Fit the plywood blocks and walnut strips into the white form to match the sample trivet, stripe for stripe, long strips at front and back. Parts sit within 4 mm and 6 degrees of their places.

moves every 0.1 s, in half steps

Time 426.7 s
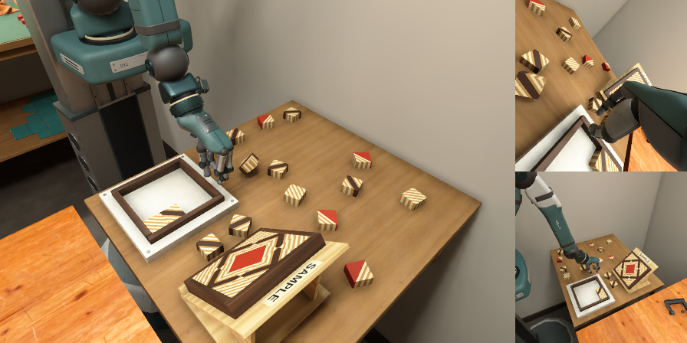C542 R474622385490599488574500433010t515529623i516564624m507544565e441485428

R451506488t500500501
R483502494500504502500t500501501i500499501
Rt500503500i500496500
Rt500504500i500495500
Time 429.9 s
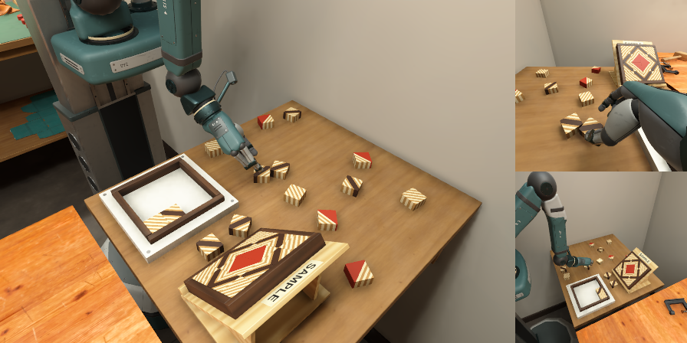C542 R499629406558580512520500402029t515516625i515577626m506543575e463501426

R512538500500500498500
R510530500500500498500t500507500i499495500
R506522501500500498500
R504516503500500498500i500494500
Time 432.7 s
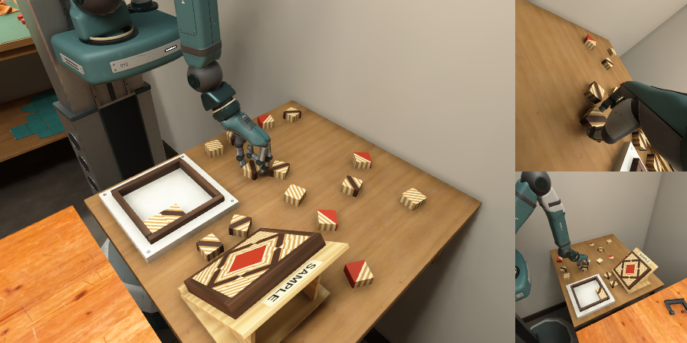C542 R497637411495599489590500457020t515523624i515572626m506544565e463497432

R494500509480470508500
R492502509478470508500
R492502511478470506500
R494502511478472506500
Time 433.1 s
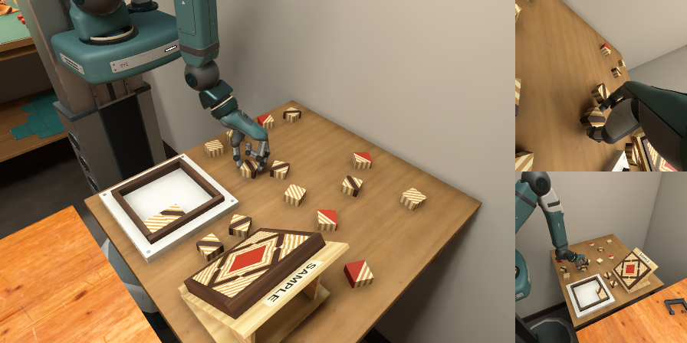C542 R495637413494596472597500478020t515523624i515572626m506544565e465498433

R494498509479474504500
R495482505485484503500
R493464496496496501500
R474450476502514498500
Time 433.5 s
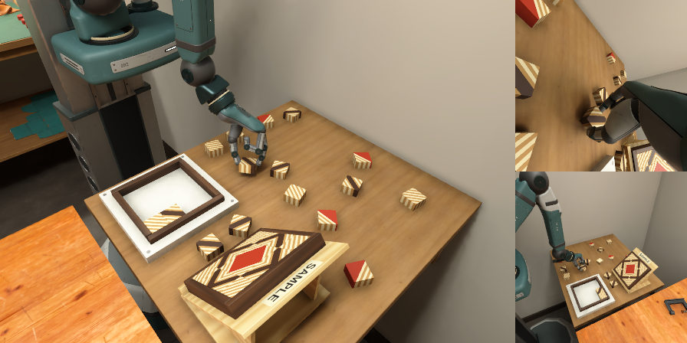C542 R495635413496592462599500490020t515523624i515572626m506544565e463495435

R452450455507528497500
R433460437511538498500
R424470425511544498500
R416480421511546496500
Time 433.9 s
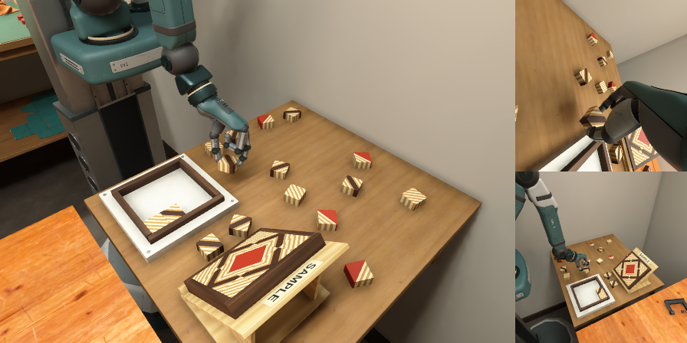C542 R482625402490595470594499465020t515523624i515572626m506544565e450487433

R415488419509548496500
R422496425509544496500
R430502434507538495500
R445508448505530497500t502506499
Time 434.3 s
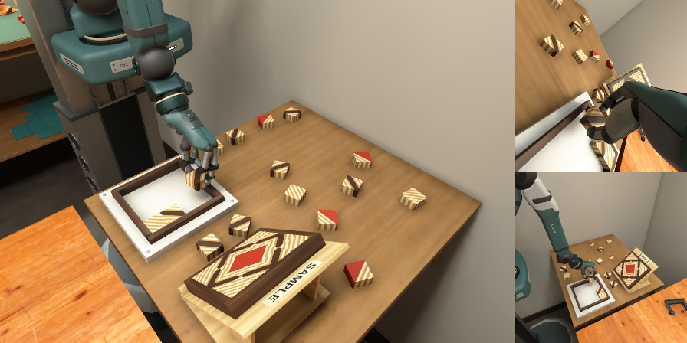C542 R468623389486597480581500441020t515523624i515572626m506544565e440485426

R459510463504522499500
R476506479
R489502492500504500500
hold
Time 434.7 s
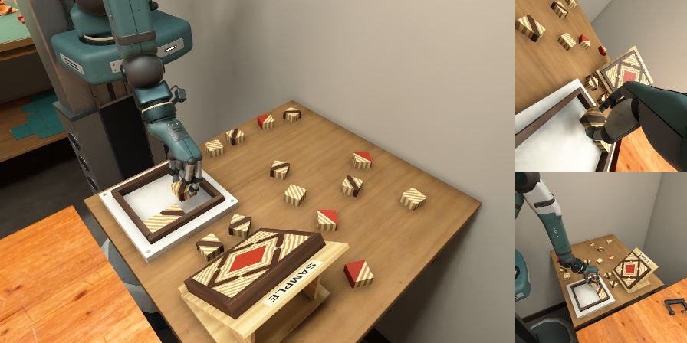C542 R461625383485598484572500431020t516523625i516572626m506544565e437486423

hold
R498516502497494504500
R500532502497490505500
R498536500497492505500
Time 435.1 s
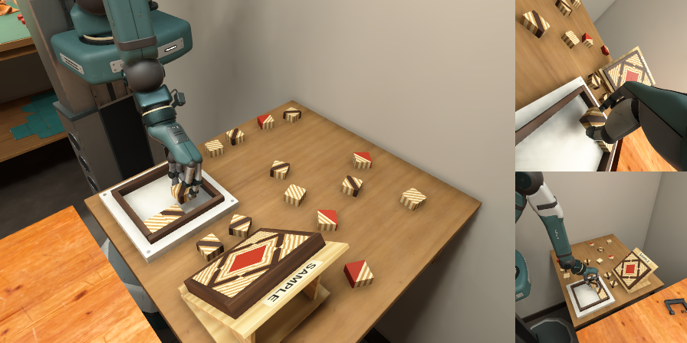C542 R461628383483597483574501433020t516523625i516572626m506544565e439489420

R496532497
R495524497
R496516497t500505499i500495499
R498510498500500500500t500502500i500498500
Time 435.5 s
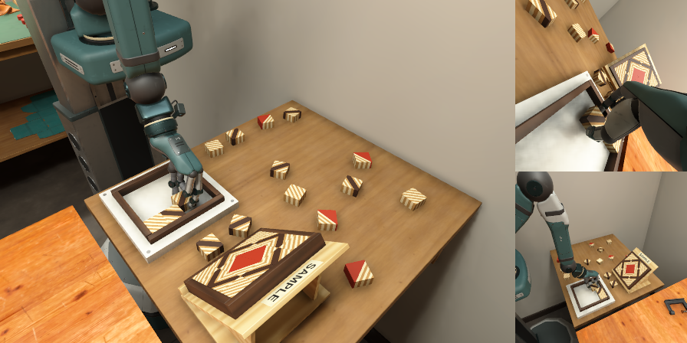C542 R460634382482597482575501434020t516523625i515572626m506544565e441494416

R498504500498500500500t500499500i500501500
R499498504488500491500t500497500i500503500
R500496508475502483500t500496500i500504500
R502494509472504478500
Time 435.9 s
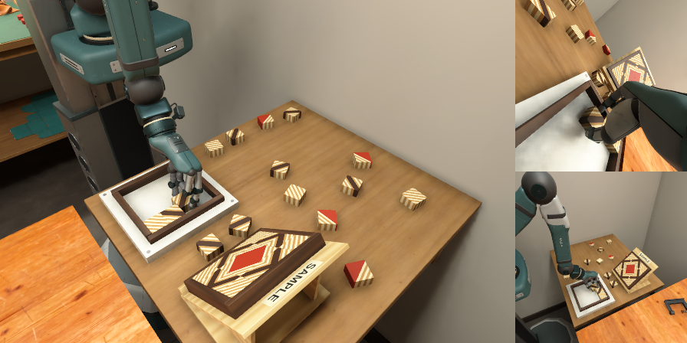C542 R460634383488596473575491434025t516520625i515575626m506544565e442497414

R505494505476506477500t500497500m500499503
R510496492486506481500t499498500m500500506
R517498479493506486500t499499500m500500506
R517500475498504491500m500500505
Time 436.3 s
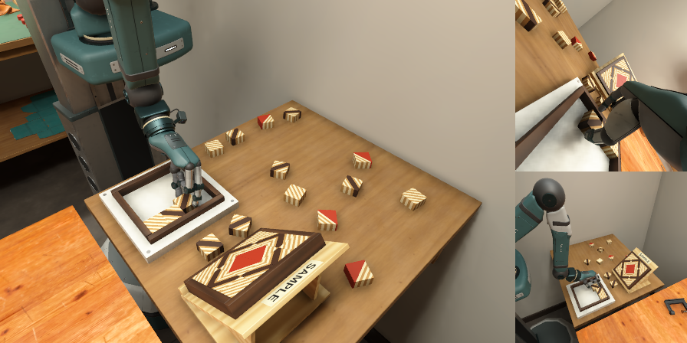C542 R462633382498593463570474433028t516517625i515576626m506544569e445502410

R514500480
R508500489
hold
hold
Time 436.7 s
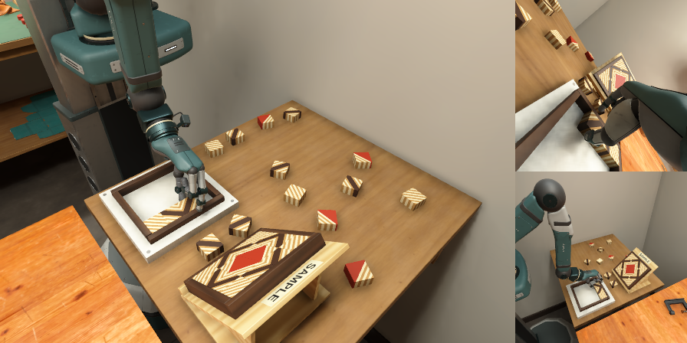C542 R465632378500593462568472432029t515516625i515576626m506544573e445503410

R497500504t500502500
R494494507t500503500
R501478506500498502500t500503499
R518462504500494502500t500500499i500501500m500500501
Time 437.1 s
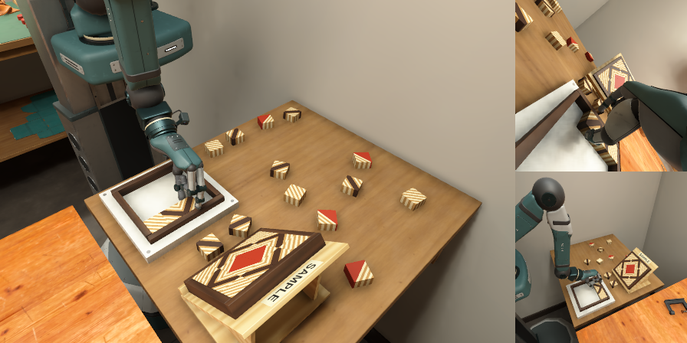C542 R464631379500593462569472433027t515518625i515576626m506544573e445501411

R554460505497482505500
R591468507496470509500t500498500m500500501
R615478507493464513500m500500501
R623484509491462512500
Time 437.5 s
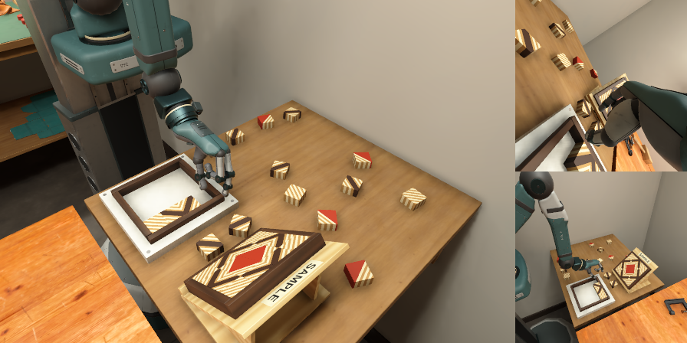C542 R481624380501591459581475447029t515517624i515577626m506543574e448494421

R627488510491464512500
R631492511492466511500
R631496511490466510500
R631500511490468510500
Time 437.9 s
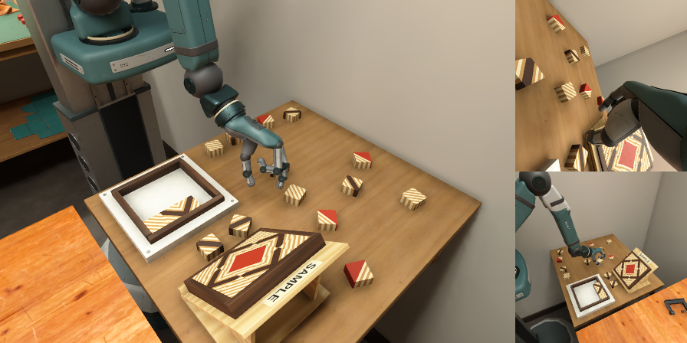C542 R507622381505589454594480472029t515516624i515577626m506543574e457495427

R630502513490470510500
R628502512490470508500
R628504512488472508500
R628506512488472508500
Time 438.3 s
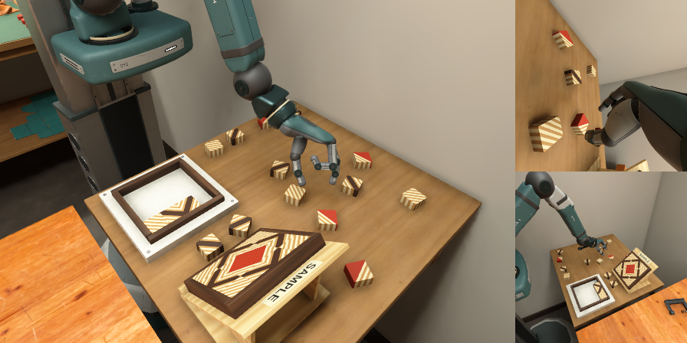C542 R530622383508586449599486491029t515516624i515577626m506543574e467501431

R628508512488474508500
R626510512488476508500
R627512510488476508500
R627514510488476508500
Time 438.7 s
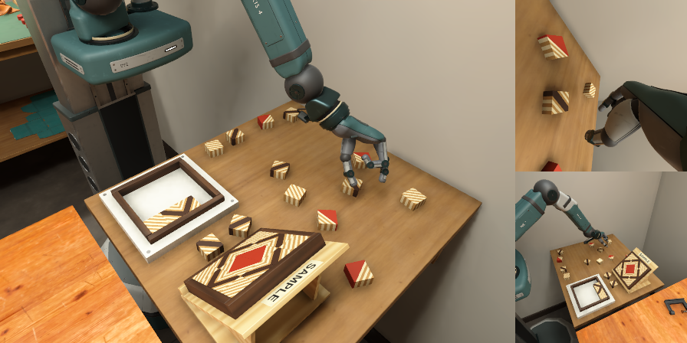C542 R561624384513581443599493513029t515516624i515577626m506543574e477512433

R616516510489478506500
R602518509489482504500
R580518508491486502500
R556516505493490503500
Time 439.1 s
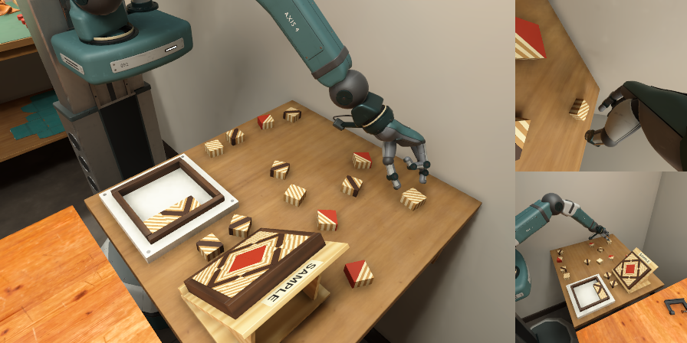C542 R582627386517577439596499526029t515516624i515577626m506543574e485527435

R530510504
hold
hold
hold
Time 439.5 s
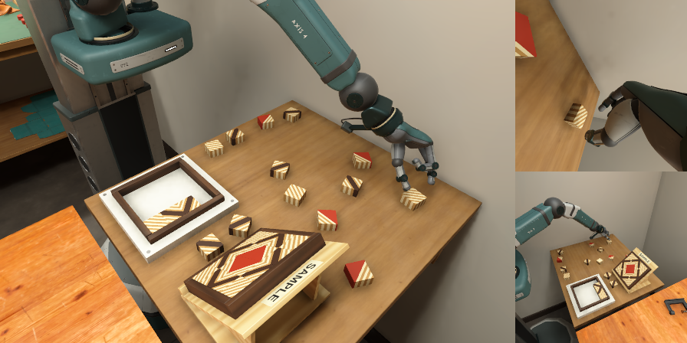C542 R586628386518577438596500529029t515516624i515577626m506543574e486531436

R502518500
R502534500
R500538500
R500530500t500505501i500494500
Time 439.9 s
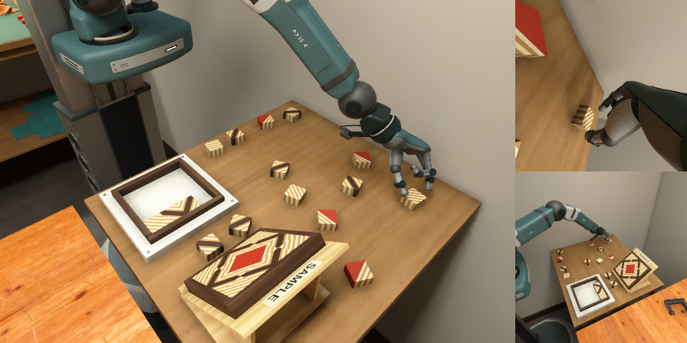C542 R586633386518577438596500529029t515516624i515577626m506543574e487535435

R498524500
R500516500t500505500i500494500
R500508500t500506500i500494500
Rt500503499i500496499
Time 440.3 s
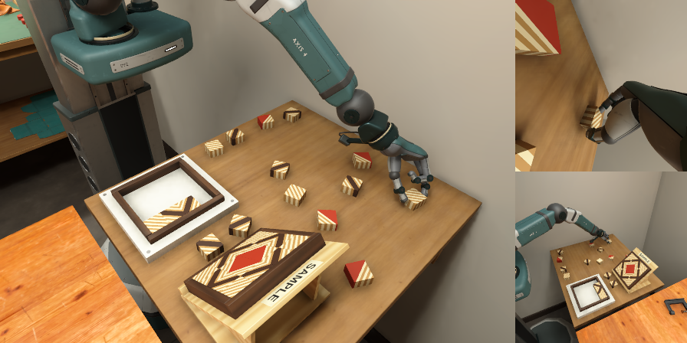C542 R586637386518577438596500529022t515520625i515572626m506543574e487538435

Rt501507498i501492498m500500497
hold
R500500500502502500500t501508499m500500497
R500498498512508502500m500500497
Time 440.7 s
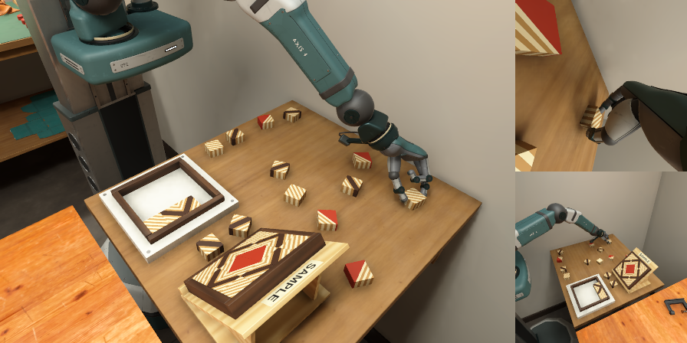C542 R586637386518577438596500528021t515521624i515571625m506544572e487538435

R503498496522516504500
R503498495527520506500m500500497
R503498496527522506500
R503498496528524504500m500500497
